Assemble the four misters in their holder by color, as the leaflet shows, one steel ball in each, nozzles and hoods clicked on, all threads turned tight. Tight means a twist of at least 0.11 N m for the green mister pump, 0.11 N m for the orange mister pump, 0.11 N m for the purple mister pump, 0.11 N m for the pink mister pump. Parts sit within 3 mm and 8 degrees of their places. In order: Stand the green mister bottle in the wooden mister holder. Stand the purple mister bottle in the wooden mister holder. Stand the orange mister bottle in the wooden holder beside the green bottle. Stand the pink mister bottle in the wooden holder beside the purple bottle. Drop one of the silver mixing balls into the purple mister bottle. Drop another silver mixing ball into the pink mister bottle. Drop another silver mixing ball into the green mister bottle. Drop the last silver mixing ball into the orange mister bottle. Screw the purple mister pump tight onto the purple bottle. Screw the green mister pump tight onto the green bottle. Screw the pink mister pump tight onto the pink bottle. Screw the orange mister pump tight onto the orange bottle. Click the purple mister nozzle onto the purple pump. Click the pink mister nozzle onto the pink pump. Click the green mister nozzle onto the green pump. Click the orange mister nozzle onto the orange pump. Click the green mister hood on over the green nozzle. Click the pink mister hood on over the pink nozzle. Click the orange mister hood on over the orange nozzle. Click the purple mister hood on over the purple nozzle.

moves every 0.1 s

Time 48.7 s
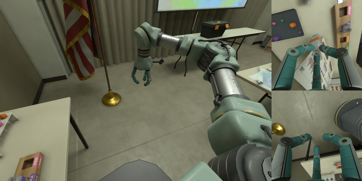C540 R511596378500600500456500410035t500474646i522513646m478513646e572546343 L348601266500600500581501558017t500516646i515492646m486492646e363544198

L584498482500516499500i487507493m511506494
L584500481500516499500
L584502481500516499500
L579512482500514499500
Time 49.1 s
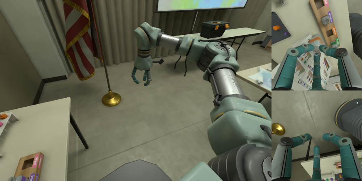C540 R511596378500600500456500410035t500474646i522513646m478513646e572546343 L374602261499600500591501542016t500515646i515492646m486492646e363545192

L571529483500510499500e499509506
L555547486
L536561490
L519561494
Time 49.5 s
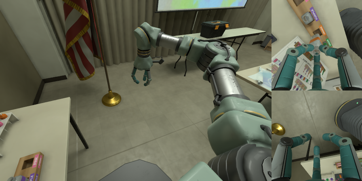C540 R511596378500600500456500410035t500474646i522513646m478513646e571546343 L391617257499600500593501536016t500515646i515492646m486492646e362549193

L508551497
L503533498
L501516499
hold
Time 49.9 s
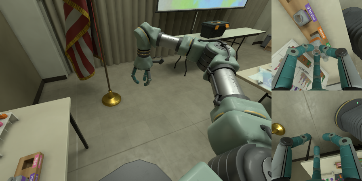C540 R511596378500600500456500410035t500474646i522513646m478513646e572546343 L393628257500600500593500536016t500515646i515492646m486492646e362555195

hold
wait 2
Lm511505495
hold
L499499498
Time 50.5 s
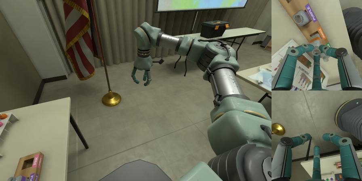C540 R511596378500600500456500410035t500474646i522513646m478513646e572546343 L392628257500600500593500536016t500515646i515492646m486492646e362556195

hold
hold
hold
hold
L500505501500498500500
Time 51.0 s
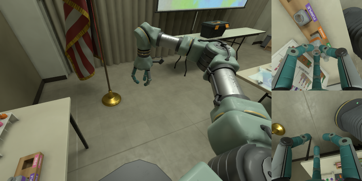C540 R511596378500600500456500410035t500474646i522513646m478513646e572546343 L392628257500600500593500536016t500515646i515492646m486492646e362556194

L499512502500497500500
L499521501500497500500
L500526500500498500500
L501525499
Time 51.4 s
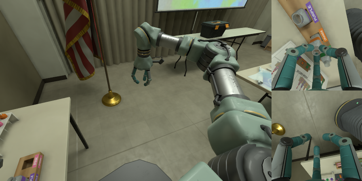C540 R511596378500600500456500410035t500474646i522513646m478513646e572546343 L392635257500600500592500539016t500515646i515492646m486492646e362558195

L501520499
L501511499
hold
hold
hold
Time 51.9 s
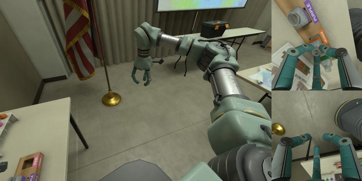C540 R511596378500600500456500410035t500474646i522513646m478513646e571546343 L392639257500600500592500539016t500515646i515492646m486492646e362561196

Lt500496498i494503497m506503497
L500500499t500501500i499500500m501500500
Lt500502500i501499500m499499500
Lt500503500i502499500m498499500
Lt500503500i503498500m497498500
Lt500508500i507496500m493496500
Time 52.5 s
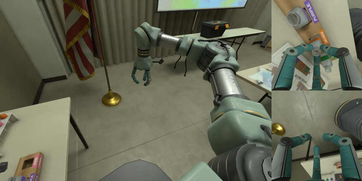C540 R511596378500600500456500410035t500474646i522513646m478513646e572546343 L392639257500600500592500539022t500519646i517490646m484490646e362561196

Lt500511500i509495500m491495500
Li507496500
hold
Lm498499500
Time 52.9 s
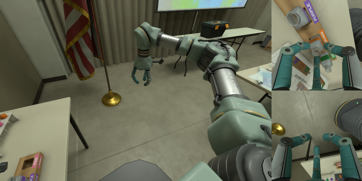C540 R511596378500600500456500410035t500474646i522513646m478513646e572546343 L392639257500600500592500539042t500529646i526485646m475486646e362561196

L501494500
L500486500500499500500
L500469500500495500500
L500449499500489500500
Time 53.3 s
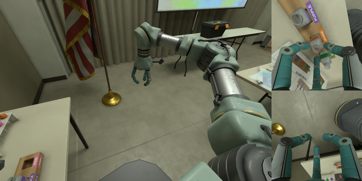C540 R511596378500600500456500410035t500474646i522513646m478513646e572546343 L392634257500600500591500542043t500530646i526485646m475485646e362559196

L500431498500482500500
L500421497500479500500
L495420489500477500500
L488425477500476500500
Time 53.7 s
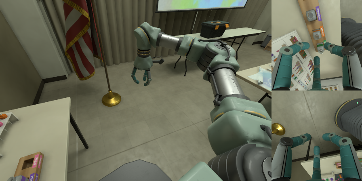C540 R511596378500600500456500410035t500474646i522513646m478513646e572546343 L391610256500600500579500561043t500530646i526485646m474485646e362550192

L477438460500476500500
L468455445500476500500
L462472434499479500500
L459484429499483500500
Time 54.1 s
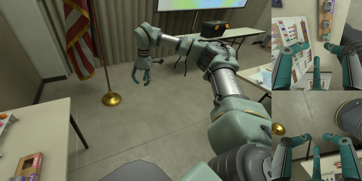C540 R511596378500600500456500410035t500474646i522513646m478513646e572546343 L381595239500600500561499580043t500530646i526485646m474485646e366548174

L458490427499489500500
L457492427
L457493427
L457493427
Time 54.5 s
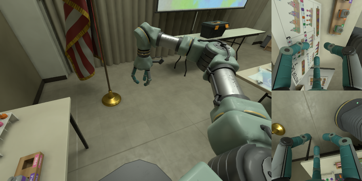C540 R511596378500600500456500410035t500474646i522513646m478513646e571546343 L367593216501600501555499584043t500530646i526485646m474485646e375557152

L458493427e531505455
Re497499501 L458493426e533490458
Re497499501 L457492426e533476462
L457492426e530470469
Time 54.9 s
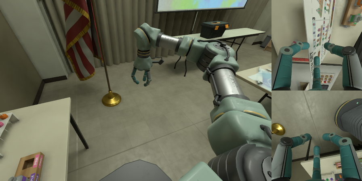C540 R511596378500600500456500410035t500474646i522513646m478513646e571546343 L353591192501600501555499584043t500530646i526485646m474485646e386557137

L457491427e524474477
L457490427e519477484
L458494427e511485491
L458500427
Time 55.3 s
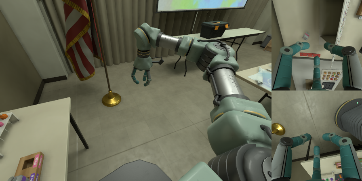C540 R511596379500600500456500410035t500474646i522513646m478513646e571546343 L339589169501600501555499584043t500530646i526485646m474485646e394549131

L463515434
L469535444
L479557461e498524499
Re497500501 L488571478e499532499
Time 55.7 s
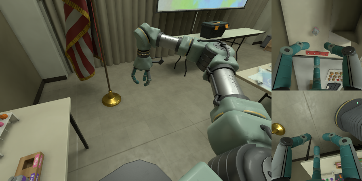C540 R511596379500600500456500410035t500474646i522513646m478513646e571546343 L329601151501600501555499584043t500530646i526485646m474485646e395551130

Re499500500 L495578491e499536500
L499578498e499533501
L501569500e499529502
L502553500e500521502
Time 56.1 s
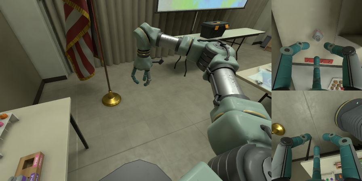C540 R511596379500600500456500410035t500474646i522513646m478513646e571546343 L328626150501600500555500584043t500530646i526485646m474485646e395561130

L502533500e499513502
L502515500e498508502
L502505500e499503501
hold
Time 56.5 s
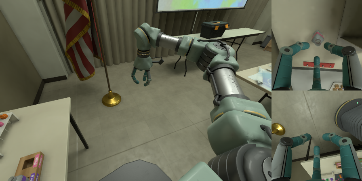C540 R511596379500600500456500410035t500474646i522513646m478513646e571546343 L328632150500600500555500584043t500530646i526485646m474485646e395565130

hold
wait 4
L502497500
hold
hold
